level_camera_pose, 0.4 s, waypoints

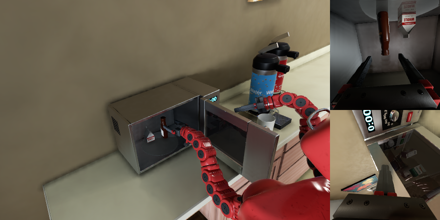R 330 586 968, -92 32 23, 18 87 -46, 0. L -27 745 1116, -57 14 81, -82 0 -57, 80. Camera 898, -4 50 87, 100 9 0
R583646492408532523518587454000 L493686529443514581418500443080

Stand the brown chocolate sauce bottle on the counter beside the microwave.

R582646492 L485688540450514585414500449068
